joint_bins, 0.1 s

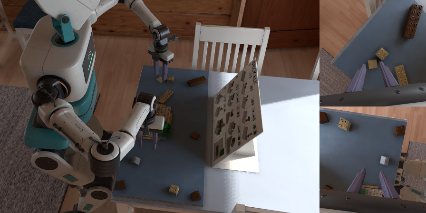R joints 93 49 -102 122 -94 81 -10, 372 -181 85, 0 0 -100, -99 11 0, 45. L joints 91 62 -106 112 -96 75 -83, 412 291 47, 0 0 -100, 72 -69 0, 46. Torso joints 302. Base. Camera 438 -1028 1224, -1 68 -73, 100 3 1

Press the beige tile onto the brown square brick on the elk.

128 128 128 128 128 128 128 91 127 128 128 127 127 127 128 94 128 128 128 128
